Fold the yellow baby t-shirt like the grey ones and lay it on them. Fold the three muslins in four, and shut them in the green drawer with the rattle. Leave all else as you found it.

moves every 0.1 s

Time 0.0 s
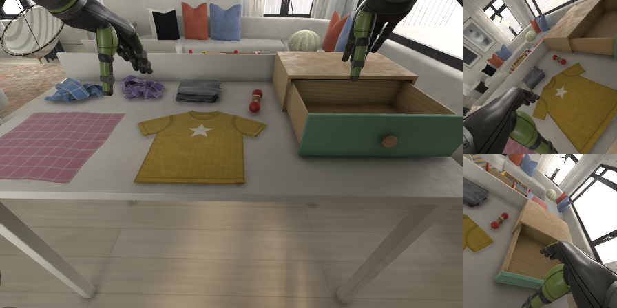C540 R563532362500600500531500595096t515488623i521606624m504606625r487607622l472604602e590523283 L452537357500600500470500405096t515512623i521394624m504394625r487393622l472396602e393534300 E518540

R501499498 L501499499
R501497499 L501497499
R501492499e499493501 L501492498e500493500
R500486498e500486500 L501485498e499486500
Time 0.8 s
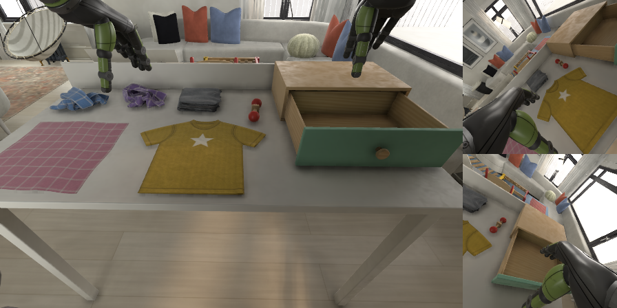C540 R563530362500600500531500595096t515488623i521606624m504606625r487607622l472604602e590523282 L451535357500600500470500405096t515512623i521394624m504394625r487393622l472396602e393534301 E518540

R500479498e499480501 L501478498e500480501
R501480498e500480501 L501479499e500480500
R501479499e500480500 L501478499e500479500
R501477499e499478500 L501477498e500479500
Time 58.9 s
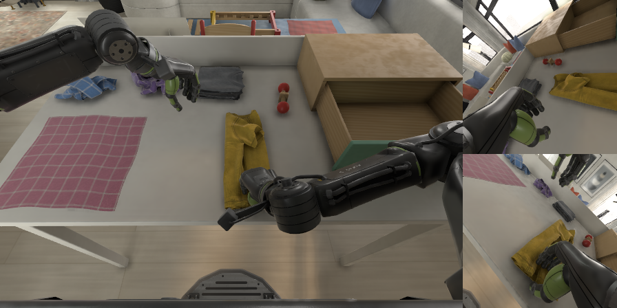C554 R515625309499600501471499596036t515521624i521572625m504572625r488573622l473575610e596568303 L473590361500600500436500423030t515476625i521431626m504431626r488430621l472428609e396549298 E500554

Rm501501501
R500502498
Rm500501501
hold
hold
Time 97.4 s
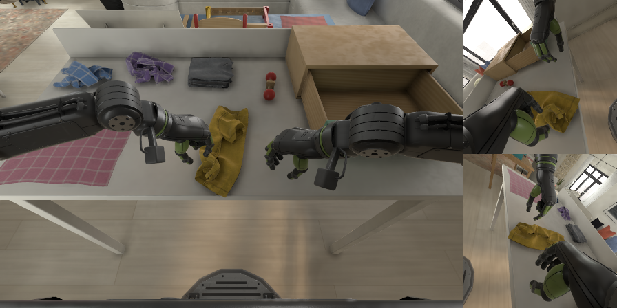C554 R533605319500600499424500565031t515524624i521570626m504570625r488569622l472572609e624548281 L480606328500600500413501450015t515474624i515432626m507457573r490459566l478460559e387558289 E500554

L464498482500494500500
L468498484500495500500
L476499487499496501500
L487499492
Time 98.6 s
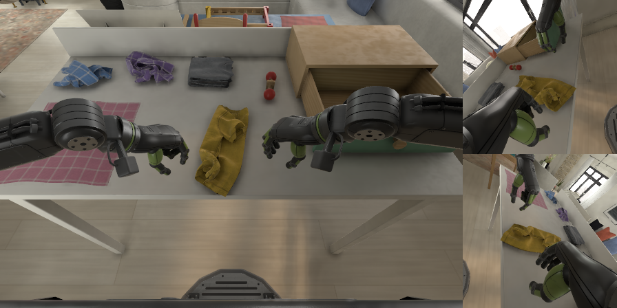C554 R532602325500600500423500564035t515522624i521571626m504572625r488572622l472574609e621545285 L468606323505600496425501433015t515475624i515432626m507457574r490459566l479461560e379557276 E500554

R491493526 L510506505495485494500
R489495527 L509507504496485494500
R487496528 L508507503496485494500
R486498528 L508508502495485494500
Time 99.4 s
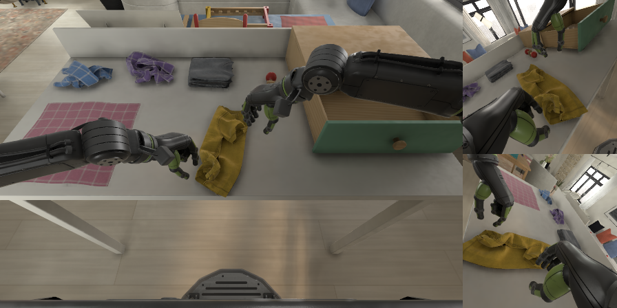C554 R521601350500600500422500563035t515522624i521571626m504572625r488572622l472574609e605545301 L476614326524596489457500410015t515475624i515432626m507457574r490459566l479461560e383565280 E500554

R475507534500497500500 L506510500
R472510535501497500500e462507522 L505511500
R471511535501497500500e458508521 L504511500
R476510528501497500500 L503509500
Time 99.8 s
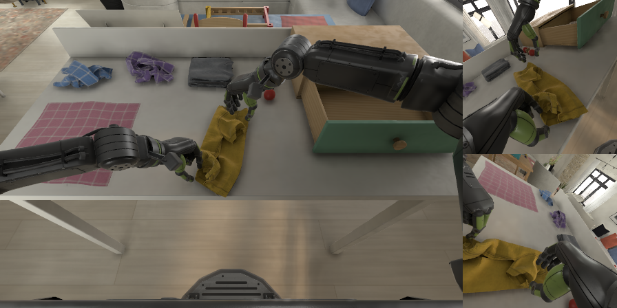C554 R508605367500600500419501559035t515522624i521571626m504572625r488572622l472574609e589548310 L478619326524597489457500410015t515475624i515432626m507457574r490459566l479461560e385568281 E500554

R483508520 L503507499
R492503510
R498500502
hold
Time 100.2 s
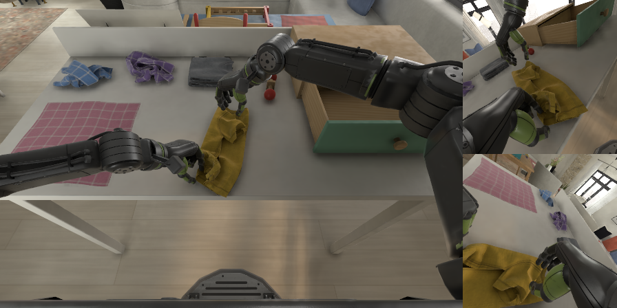C554 R503607373500600500418500557035t515522624i521571626m504572625r488572622l472574609e582551313 L479621326524596489457500410015t515475624i515432626m507457574r490459566l479461560e385569281 E500554

hold
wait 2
R501499499
R502499499
hold
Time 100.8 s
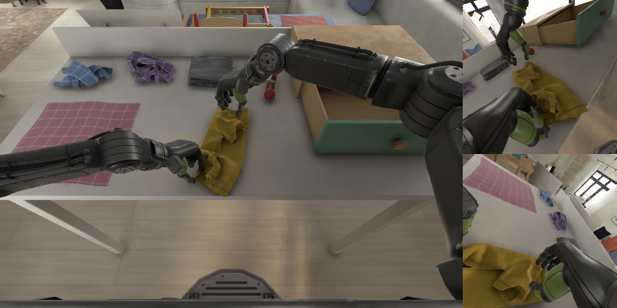C554 R503608373500600501418500557035t515522624i521571626m504572625r488572622l472574609e582551313 L479621326524597489457500410015t515475624i515432626m507457574r490459566l479461560e385569281 E500554

hold
hold
L501502499
L501507499
L502508499
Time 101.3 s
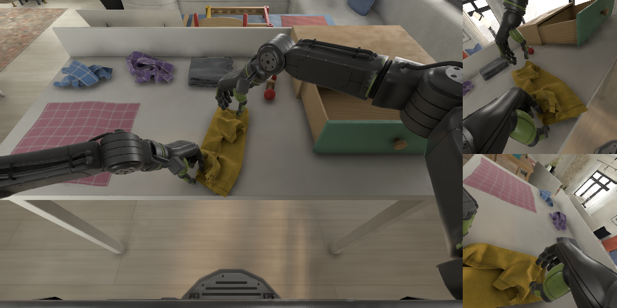C554 R503608373500600501418500557035t515522624i521571626m504572625r488572622l472574609e582551313 L479622326524597489457500410015t515475624i515432626m507457574r490459566l479461560e385569281 E500554

L502505498
L502503498
hold
L501502498
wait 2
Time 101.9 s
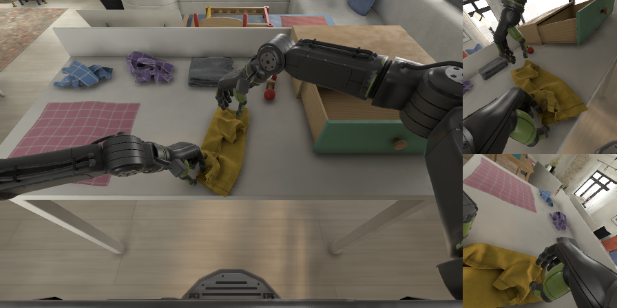C554 R503608373500600501418500557035t515522624i521571626m504572625r488572622l472574609e582551313 L479624327524597490457501410015t515475624i515432625m507457574r490459566l479461560e386570282 E500554

Li500499500
L501501498
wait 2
Lt500495500i500504500
hold
Lt500495500i500505500
Lt500496500i500505500
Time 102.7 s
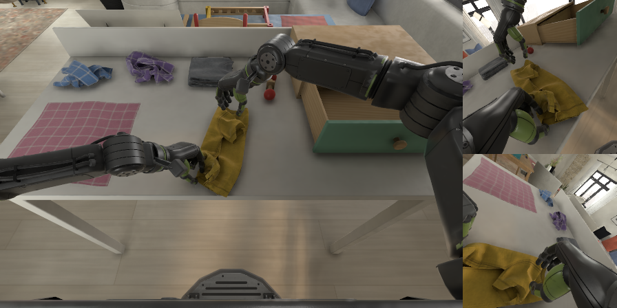C554 R503608373500600501418500557035t515522624i521571626m504572625r488572622l472574609e582551313 L480624327524597490457501410010t515471624i515435625m507457574r490459566l479461560e386570282 E500554

Lt500496500i501505500
L500502498t500496500i501505500
Lt500496500i501505500
Lt500495500i500505500
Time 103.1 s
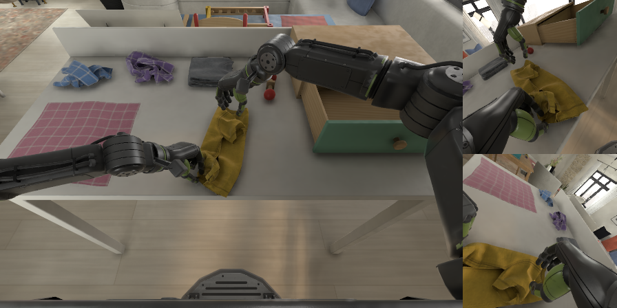C554 R503607373500600501418500557035t515522624i521571626m504572625r488572622l472574609e582551313 L480624327524596490457501410003t515466625i516440626m507457574r490459566l479461560e386570282 E500554

Lt499495500i500506500
Lt499495500i500506500
Lt500495500i501506500
Lt500494500i501507499
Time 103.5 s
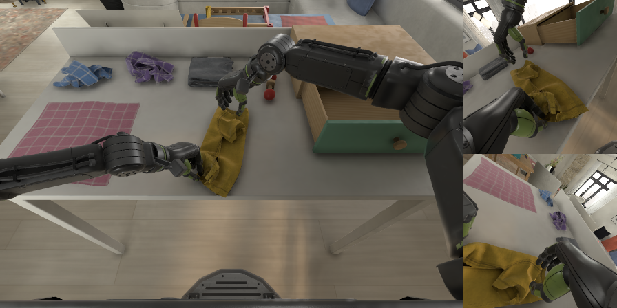C554 R503608373500600501418500557035t515522624i521571626m504572625r488572622l472574609e582551313 L480624327524596490457501410000t515461625i516445627m507457574r490459566l479461560e386570282 E500554

Lt500493500i501508498
Lt500495499i500505499
Lt502481492i504522492m500500499r500500499l500500499
Lt504463481i508538479m500500497r500500497l500500497
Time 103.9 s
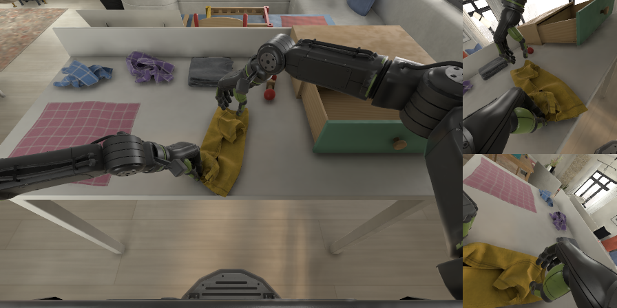C554 R503607373500600501418500557035t515522624i521571626m504572625r488572622l472574609e582551313 L479624327524597489457501410000t515459626i516446626m507457574r490459566l479461560e386570282 E500554

L500502498t507452471i511547467l501500497
L500501498m500500497r500500497
Lm500500497r500500497l501499497
Lt507453471m500500497
